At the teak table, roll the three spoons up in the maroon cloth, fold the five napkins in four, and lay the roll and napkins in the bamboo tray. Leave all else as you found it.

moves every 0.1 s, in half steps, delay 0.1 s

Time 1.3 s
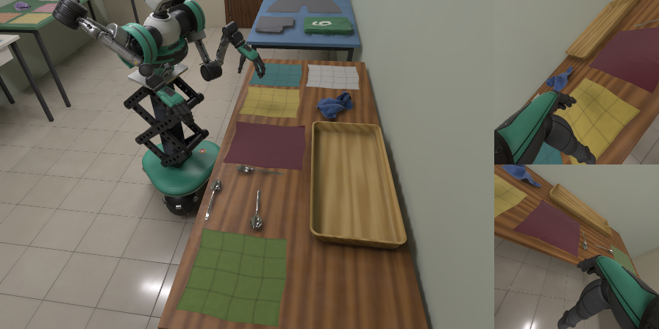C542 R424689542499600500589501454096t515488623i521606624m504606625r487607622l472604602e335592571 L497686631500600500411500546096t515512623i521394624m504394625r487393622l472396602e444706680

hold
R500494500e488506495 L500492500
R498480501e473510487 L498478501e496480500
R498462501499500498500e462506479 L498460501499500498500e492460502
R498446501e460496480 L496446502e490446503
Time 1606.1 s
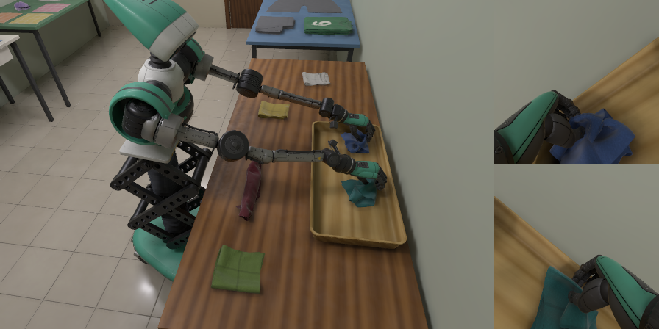C542 R607717464541591498591459495013t515533624i521561625m504561625r487561622l472564609e483665459 L618717532541591493410541514013t515467624i521439625m504439625r487439622l472437609e497665563

R504496500t500497500m500503500r500503500l500503500 L503496501500500496500t500503500i500497500m500497500r500497500
R502500499498500496500t500496500i500505500m500504500r500505500l500504500 L503498501t500505500i500495500m500495500r500495500l500495500
R504496500500500496500i500503500r500503500 L504496500498500496500t500503500i500498500m500497500r500497500l500497500
R504496500500500496500t500495500i500505500m500504500r500505500l500504500 L504496498498500496500t500505500i500496500m500495500r500495500l500495500
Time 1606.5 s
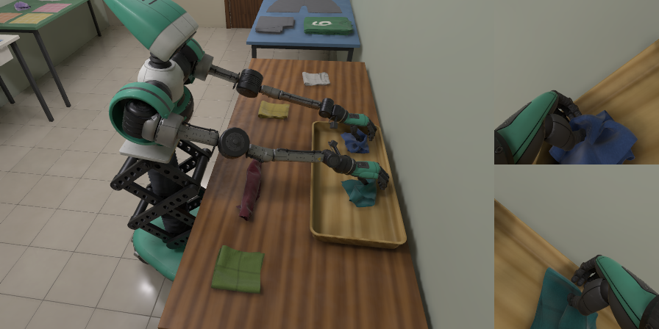C542 R608716464543590498590457495022t515528624i521565625m504566625r487566622l472568609e484663461 L619717532543590493411543514022t515472624i521434625m504435625r487434622l472432609e497664563

Rt500497500i500502500r500502500 L504496498500500496500t500503500m500498500r500497500l500497500
R503496501498500496500t500495500i500504500m500505500r500504500l500505500 L502498499500500496500t500505500i500495500m500495500r500495500l500495500
R502498499500500496500i500503500 L502498499m500497500e501488488
R502498499
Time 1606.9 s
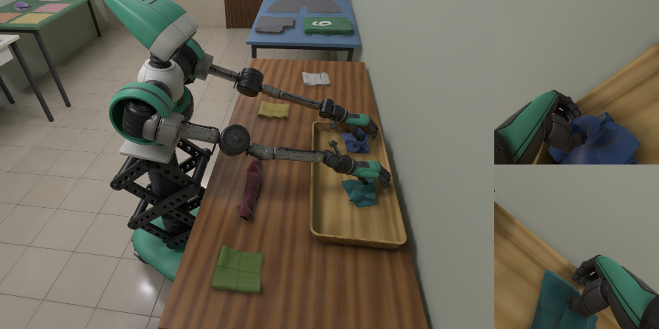C542 R609716464546589497589454495031t515524624i521570625m504570625r487570622l472573609e484662463 L620716532546589492412546514031t515476624i521430625m504430625r487429622l472428609e498663561

L502496499
R500498500
hold
hold
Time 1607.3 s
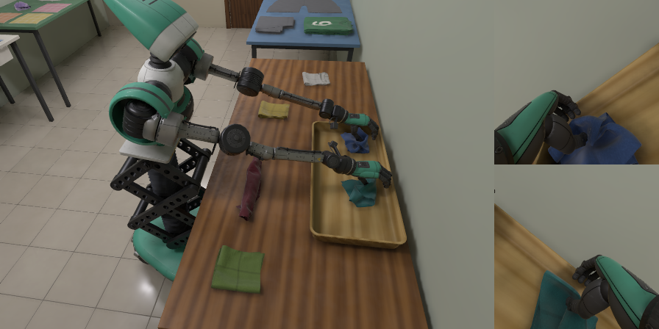C542 R609716464547588498588453495036t515522624i521572625m504573625r487573622l472575609e484662463 L620716532546589492413547514036t515479624i521428625m504428625r487427622l472425609e498661560

hold
R498496501 L500496500e498512513
R498492501 L498492501e496526527
R497486499 L496486502e493534538
R496478500e491514462 L495480503e494532539
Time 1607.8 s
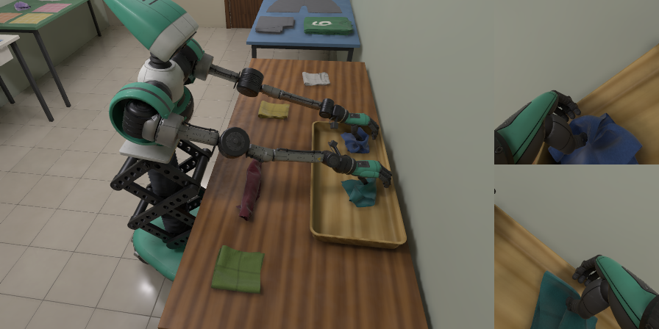C542 R609715464547588498588453495036t515521624i521572625m504573625r487573622l472575609e484664460 L620715532546589492413546514036t515479624i521428625m504428625r487427622l472425609e498664562

R491476500e489514458 L493476504499500498500e492526536
R489476501e489512463 L492474502e494522532
R489474501 L491472500
R490476503 L489474501
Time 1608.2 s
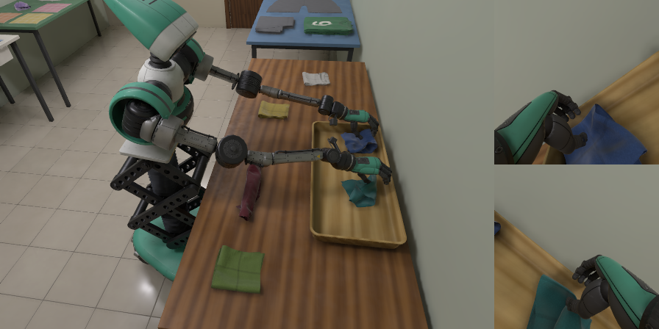C542 R608711464547588497588453495036t515521624i521572625m504573625r487573622l472575609e481666453 L619711532546588492413547514036t515479624i521428625m504428625r487427622l472425609e496669569

R488474504501500502500 L488474502501502502500
R486474503500500504500 L484474499500502504500
R480470506500498509500 L478470498502504508500
R475470508499498512500 L472470494501504511500
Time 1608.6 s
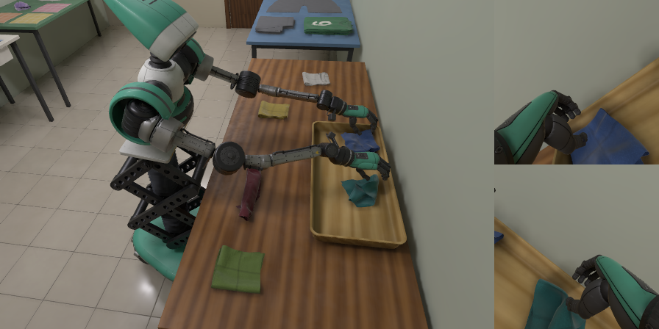C542 R606706464546589497589454495036t515521624i521572625m504573625r487573622l472575609e480668447 L616706532545589492412546515036t515479624i521428625m504428625r487427622l472425609e495672574

R472470512500496513500 L469468493502506512500
R472472512501496515500 L469470492503506514500
R476472510501498515500 L472472494503506514500
R480474508502498512500 L474476493503506514500
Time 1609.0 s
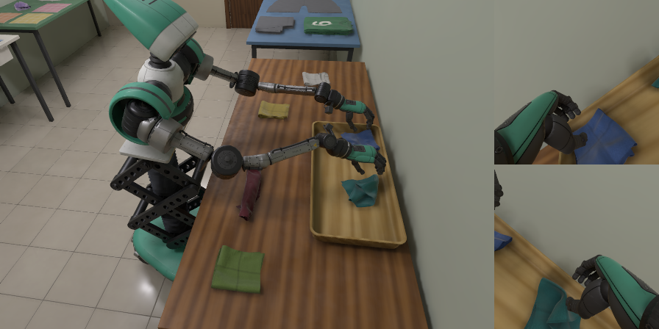C542 R600700466538592498592462497036t515521624i521572625m504573625r487573622l472575609e478668443 L610700531538592492410538518036t515479624i521428625m504428625r487427622l472425609e495672579

R485482506500498509500 L480482497503504510500
R488488504501498506500 L487486496501502506500
hold
hold
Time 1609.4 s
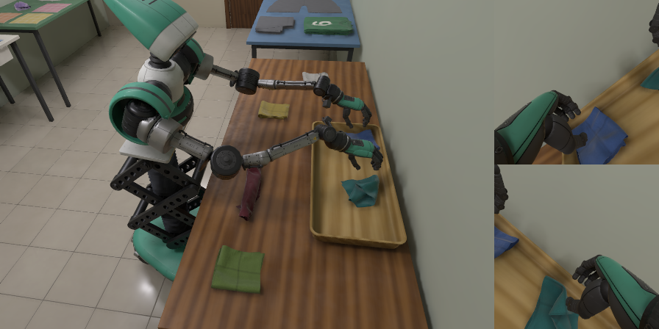C542 R597696468532595499595468498036t515521624i521572625m504573625r487573622l472575609e478666441 L606697530531595493408532521036t515479624i521428625m504428625r487427622l472425609e495672580

hold
hold
hold
R500500500500504500500
R501502497500508500500
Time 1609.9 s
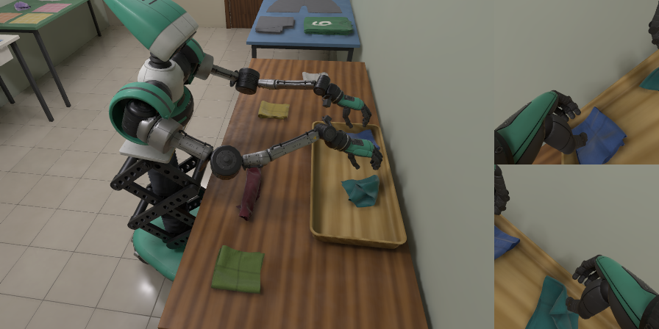C542 R596696468531595500595469498036t515521624i521572625m504573625r487573622l472575609e478666441 L605696530530595493407531521036t515479624i521428625m504428625r487427622l472425609e495671580

R502506495500514500500
R503510492499520498500l500499500
R503512492499526498500m500499500
R504514491498530496500
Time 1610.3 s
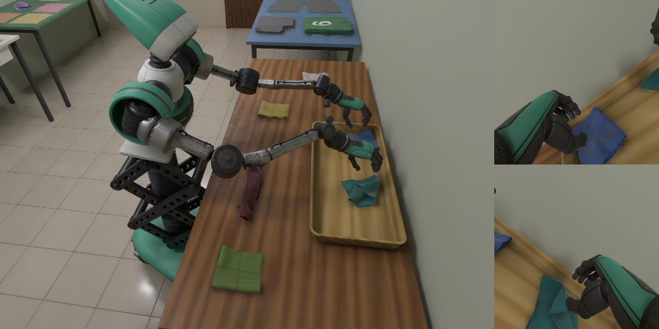C542 R597698467531595496594468487036t515521624i521572625m504573625r487573622l472575609e479667442 L605696530530595493407531521036t515479624i521428625m504428625r487427622l472425609e495671580

R503516489498534496500
R504518487498534496500m500501500
R504518487499534498500t501504500i500498500m500499500
R505518488499534498500t500501500i500499500m499500500
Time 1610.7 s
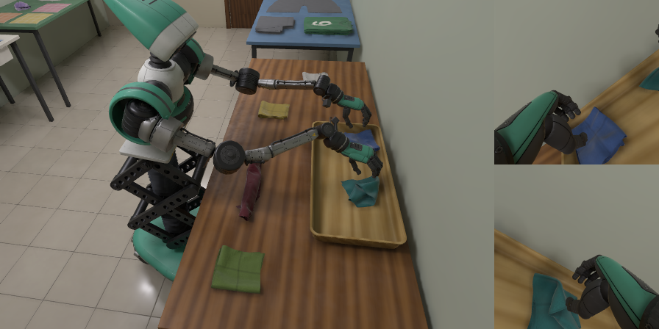C542 R598701464531594488588467467036t515521624i521572625m504572625r487573622l472574609e480667448 L605696530530595493407531521036t515479624i521428625m504428625r487427622l472425609e495671580

R504520491498530496500t500503500i500498500m500499500
R504518491496526497500t500499500i500501500
R503510494497516499500e511476521
Ri500501500e509472500
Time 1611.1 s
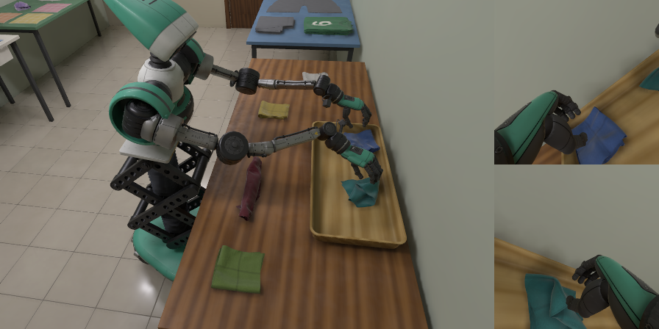C542 R599705461530594481579465450033t515523624i521571625m504571625r487573622l472574609e483665457 L605696530530595493407531521036t515479624i521428625m504428625r487427622l472425609e495671580

Re506476486
R499498498e505476488
Re504476491
Re505474493
